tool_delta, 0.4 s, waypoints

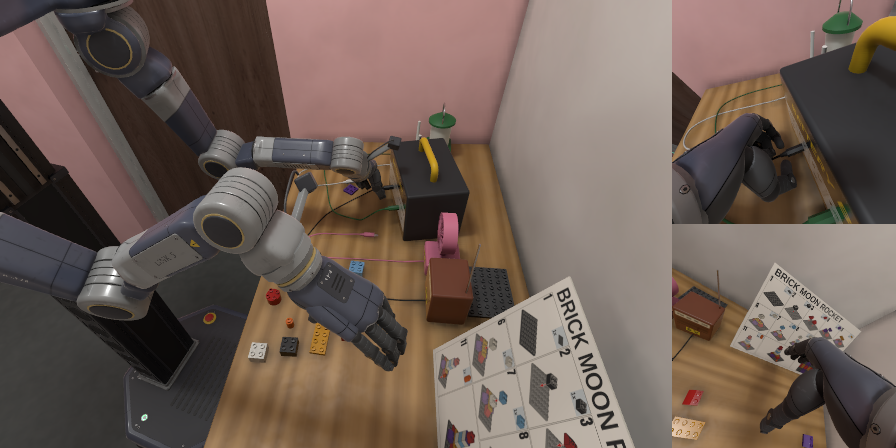R -6 457 242, 0 100 0, 94 0 -34, 96, tips 15 -12 123, 21 106 124, 4 106 125, -13 107 122, -28 104 102. L 80 653 744, 40 91 -6, 8 -10 -99, 10, tips 17 -29 106, 18 -64 108, 6 -44 74, -10 -40 66, -22 -39 59. Base. Camera 693, -5 72 69, 100 7 0

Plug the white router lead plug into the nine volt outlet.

R500500500 L485489469499502506500t500500500i500500500m500500500l500500500 B500500500
